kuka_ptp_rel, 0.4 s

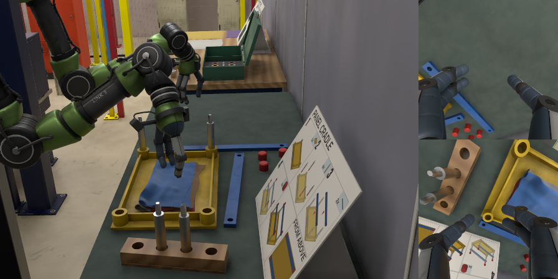R joints -14 9 114 -39 -105 -123, 511 -184 182, 0 0 -100, -50 87 0, 42, tips 0 -30 145, 12 29 147, -12 29 146. L joints 26 7 108 -19 -79 -152, 490 456 132, 0 -1 -100, 56 83 -1, 60, tips 0 39 145, 12 -38 146, -12 -38 147. Torso joints 717. Base. Camera 671 -1145 668, -7 91 -40, 100 6 -4

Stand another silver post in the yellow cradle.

R: PTP_REL {A1 6.87, A2 2.03, A3 -2.94, A4 0.46, A5 1.52, A6 -0.15}
R: GRIP(41.7)
L: GRIP(61.1)
